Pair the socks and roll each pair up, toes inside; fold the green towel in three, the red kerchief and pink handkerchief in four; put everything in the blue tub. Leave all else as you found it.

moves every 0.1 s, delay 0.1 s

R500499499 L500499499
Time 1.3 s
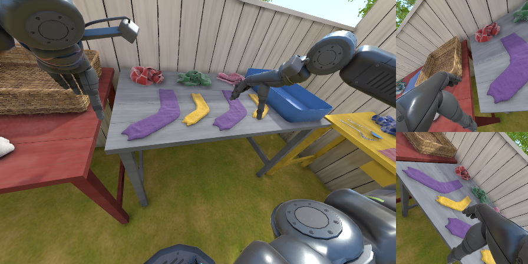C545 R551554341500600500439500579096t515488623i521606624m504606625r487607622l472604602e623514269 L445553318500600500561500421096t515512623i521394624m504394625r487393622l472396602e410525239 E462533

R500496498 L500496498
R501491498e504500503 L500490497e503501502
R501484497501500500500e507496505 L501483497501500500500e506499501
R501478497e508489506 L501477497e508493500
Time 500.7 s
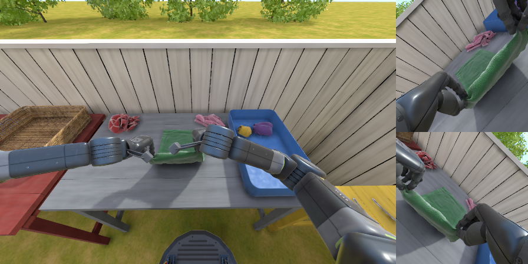C546 R502604327497600509477491597000t515540624i522552626m503550625r487547621l472549609e580592296 L451616328502600508478509403002t512466625i521450626m509448627r487453621l472451609e374552267 E500543

R505519492494501498500 L501520491494498501500e504501507
R504520494494501499500 L501520492494499502500e503501507
R504520495494500499500 L501519494494500502500
R504519500495500499500 L501517497494500502500
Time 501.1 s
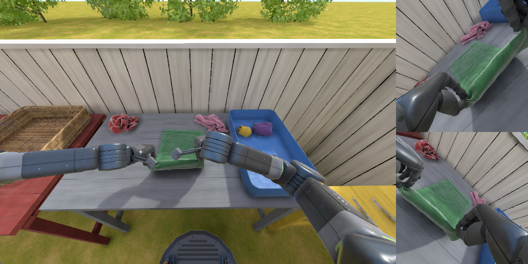C546 R503613324500600500478500598000t515540624i522552626m503550625r487547621l472549609e581596294 L451625325500600500480500402002t511466625i521450625m509448627r487453621l472451609e376554269 E500543

R503517506496500499500 L501513501495500501500
R502511513497500499500 L501508506
R502505519 L501503510499500500500
R502503522499500500500 L501501512499500500500
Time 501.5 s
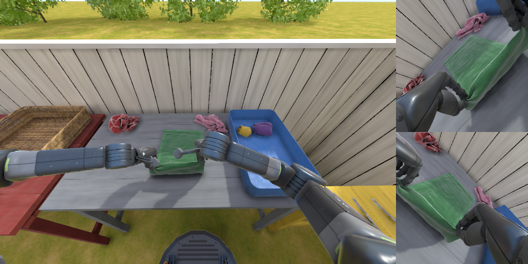C546 R504619328501600495478506597000t515540624i522552626m503550625r487547621l472549609e582598292 L451630326499600494480494402002t511466625i521451625m509448627r487453621l472451609e378556272 E500543

R501503522e500494505 L501500512
R501504521 L501501512
R501506520 L501502512
R501508519502500501500 L501504511501500500500
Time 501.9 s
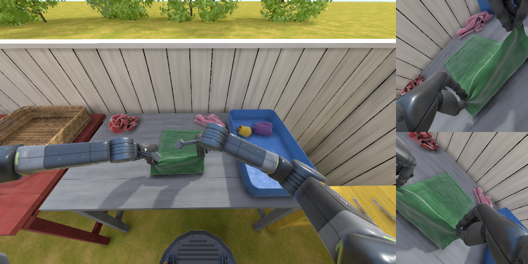C546 R504621337502600493478507597000t515540624i522552626m503550625r487547621l472549609e581596294 L451631331499600493480493402002t511466625i521451625m509448627r487453621l472451609e379556275 E500543

R501509519 L501505510502500500500
R502511518502500501500 L500505510
R501512516502500500500 L500505510502500500500
R501511513 L501504508
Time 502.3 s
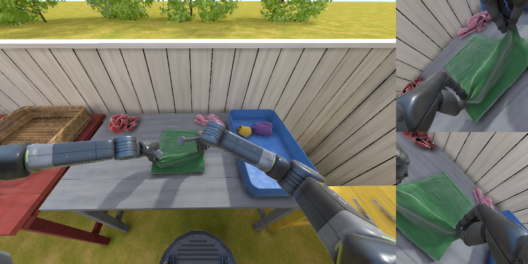C546 R504626345501600496478504597000t515540624i522552626m503550625r487547621l472549609e581596294 L451633336499600495480495402002t511466625i521451625m509448627r487453621l472451609e381557277 E500543

R501508509 L501503506
R502503504501500501500
L500500500
R501499499
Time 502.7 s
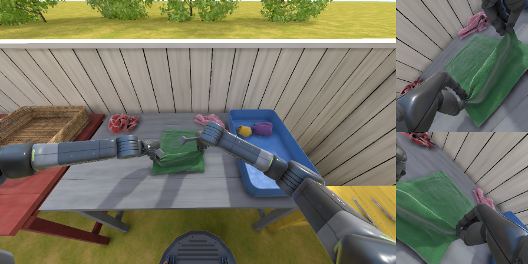C546 R504629349500600497478503597000t515540624i522552626m503550625r487547621l472549609e580597293 L451635338499600496480496402002t511466625i521451625m509448627r487453621l472451609e382558278 E500543

hold
hold
R501501502 L501500501
R501504504499501499500 L501502503499500500500
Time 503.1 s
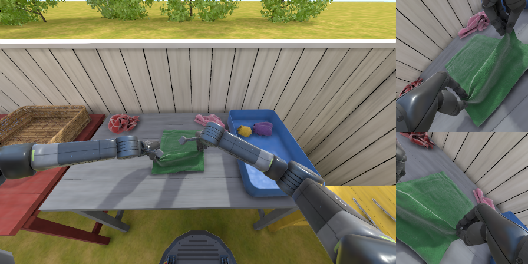C546 R504629349500600497478503597000t515540624i522552626m503550625r487547621l472549609e580597293 L451635338499600496480496402002t511466625i521451625m509448627r487453621l472451609e382558278 E500543

R501509507497501499500 L501505506498500501500e505498507
R500512509496500499500 L500506507497501501500e506496508
R500514510497500499500 L501506507497501501500
R500514508497500499500 L501506506497500501500
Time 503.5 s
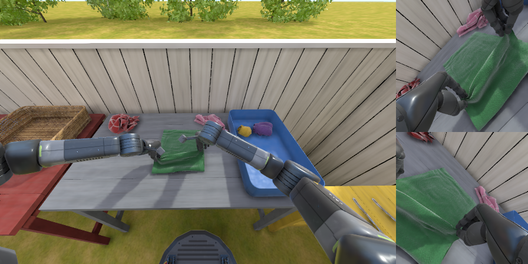C546 R504633352501600493479507597000t515540624i522552626m503550625r487547621l472549609e578597294 L451637341499600493480493402002t511466625i521451625m509448627r487453621l472451609e384558280 E500543

R500515506497500499500 L501507504497500501500
R500514505497500499500 L500506503497500501500
R501512504497500499500 L501505502498500501500
R501509502 L501503501498500501500
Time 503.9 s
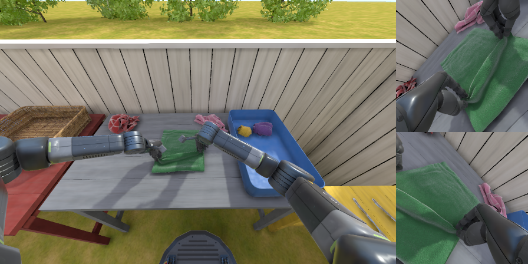C546 R503640355503599488479513597000t515540624i522552626m503550625r487547621l472549609e574598294 L451641343498599488480488403002t511467625i521451625m509448626r487453621l472451609e386558283 E500543

R501505500
L501500499
R501500499 L501500499
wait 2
R501499500t504532484m502491495r500501501l500501500 L501499500t508462482i497520490r500499501
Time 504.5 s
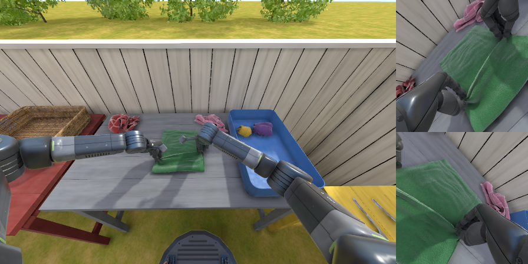C546 R503642355504599487479514597000t515540624i522553626m503550625r487547621l472549609e573598294 L451642343497599487480486403002t511467625i521451625m509448626r487453621l472451609e387559284 E500543

R500499502t502517492i498491496m501501499r499510502l498507501 L501499501t506476491i499506497m496503497r499490502l498492502
R500499503t500489500i499514500m500518501r499524502l498524502 L502499502t504503499i500483502m496485500r499476502l497479502
R500498503t500471501i500524500m500531501r500533501l500531500 L502499503t503522500i500471501m497475500r500467501l500469500
R500498503t500467501i499526499m501527500r501521499 L502499503t504527500i499472499m498472499r501479499l502474498
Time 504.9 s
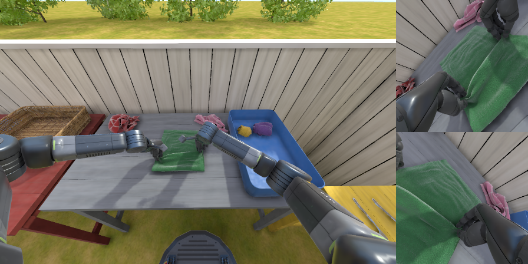C546 R503642356504599487479514597006t515538623i522558626m503560626r486563623l469563611e573598295 L451642344497599487480486403009t513466624i521443627m505440626r486437623l470437612e388559285 E500543

R500498502t500477501i499519499 L501497503t501522500m499483499
R500497502t500492500i499509499r501505498l502507499 L501497502t500507500i499491499m499492499r501495498l502493499
R500497502r500505499 L502497502
R500497503t500501500 L502497502i500499500
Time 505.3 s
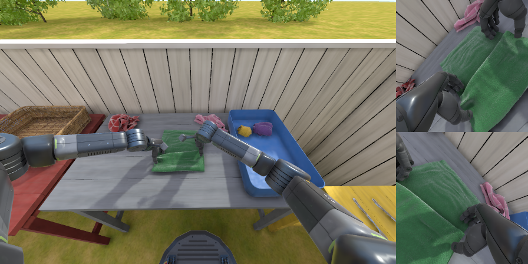C546 R503642358504599487479514597057t515510625i521582626m504582625r488580622l472583610e572597295 L451641345497599487480486403057t515490625i521418625m504418626r488420622l472416609e388558285 E500543

R500497503t500501500 L501497503t500499500r500498500
R500497502 L501497503
R500497502 L502497503
R500497502 L502496502
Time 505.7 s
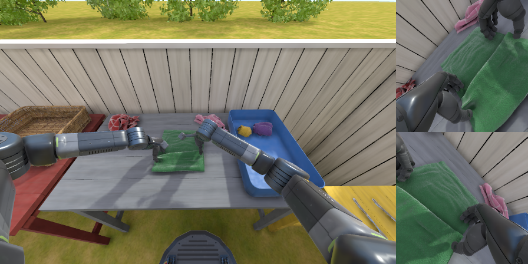C546 R503641359504599487479514597056t515511625i521582625m504582625r487583621l473585609e571597296 L451641347497599487480486403056t515489625i521418625m504418626r488417621l473415610e389558286 E500543

R500496502 L502496502
R500496502 L501496502
R500496503 L501496502
R501496503 L502496502
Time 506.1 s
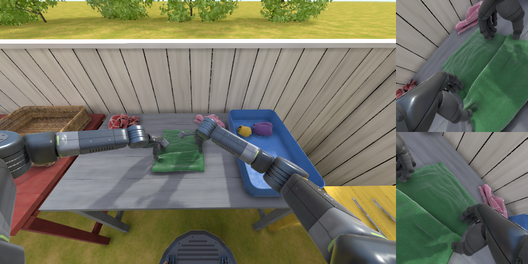C546 R502640360504599487479514597056t515511625i521582625m504582625r487583621l473585609e570596296 L452639348497599487480486403056t515489625i521418625m504418626r488417621l473415610e390558286 E500543

R501495503 L502496502
R501495502 L501495503
R500495502 L501495503
hold
